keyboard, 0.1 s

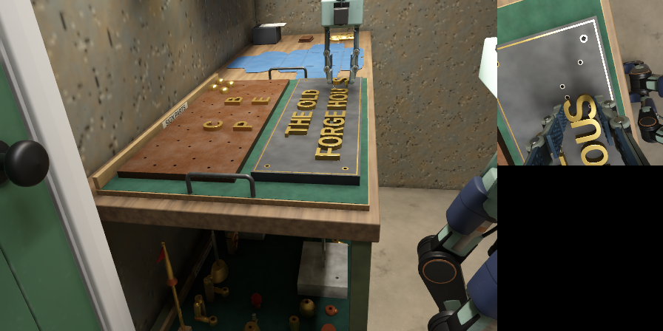R 209 283 1017, -1 100 0, 97 1 -25, 42. Base. Camera 1202, -4 46 89, 100 9 0

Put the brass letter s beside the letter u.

> f4 x13
